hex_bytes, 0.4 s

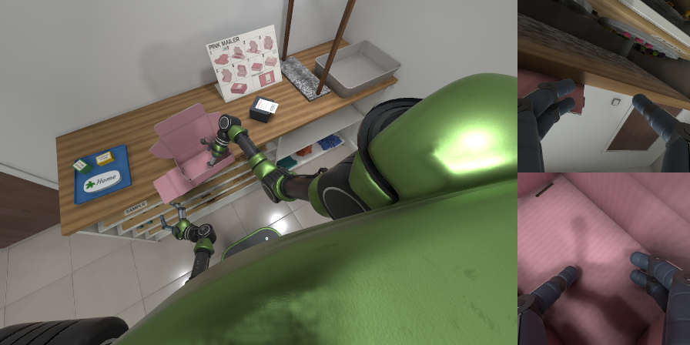R -252 771 463, -55 83 10, 7 -8 99, 60, tips 0 -39 145, 12 38 147, -12 38 147. L -436 831 192, -71 0 71, -67 30 -67, 66, tips 0 42 145, 12 -41 146, -12 -41 146. Base. Camera 1594, 0 90 43, 100 0 0

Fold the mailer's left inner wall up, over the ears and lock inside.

8008048058008008007CB8008008008008008008007F17F45A974C8D17E58BF7F27A1800800800800800800800800800800800800
